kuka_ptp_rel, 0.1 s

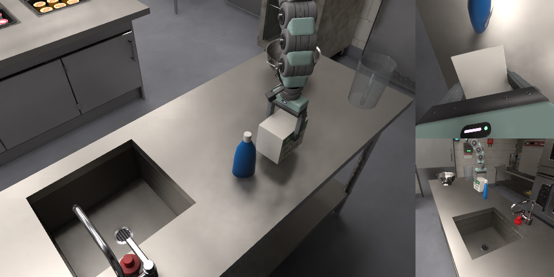R joints -2 34 -31 -10 12 -19 51, 523 402 1045, -1 -1 -100, 11 -99 0, 99. Torso joints 525. Base. Camera 1213 884 1822, -43 -55 -72, -79 61 0

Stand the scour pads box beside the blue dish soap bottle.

PTP_REL {A1 -2.23, A2 -1.20, A3 2.05, A4 1.28, A5 -3.84, A6 -1.12, A7 -3.99}
GRIP(94.9)
